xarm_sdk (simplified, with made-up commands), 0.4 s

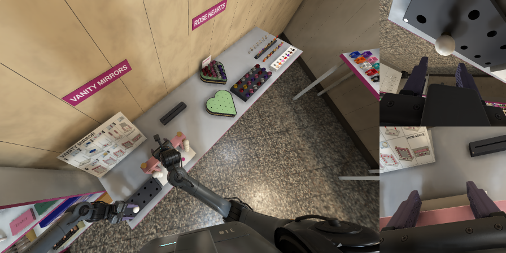R 412 131 279, 52 35 -78, 56 -83 0, 80. L 92 359 92, -24 -52 -82, 91 -42 0, 51. Base. Head -10 68. Camera 216 -10 988, 37 -6 -93, -17 -98 0
right.set_servo_cartesian([411.7, 131.0, 279.3, -179.8, -38.5, 33.9])
right.set_gripper_position(720)
left.set_servo_cartesian([92.3, 359.3, 92.3, 179.8, 34.8, 64.7])
left.set_gripper_position(460)
base.move(0.0, 0.0, 0.0)
head.move(-10.0, 68.1)

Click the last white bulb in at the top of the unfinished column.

right.set_servo_cartesian([407.1, 128.8, 274.7, -180.1, -37.8, 34.5])
right.set_gripper_position(721)
left.set_servo_cartesian([90.8, 358.4, 46.6, 180.4, 35.0, 65.1])
left.set_gripper_position(424)
base.move(0.2, 0.0, 0.0)
head.move(-9.9, 68.0)
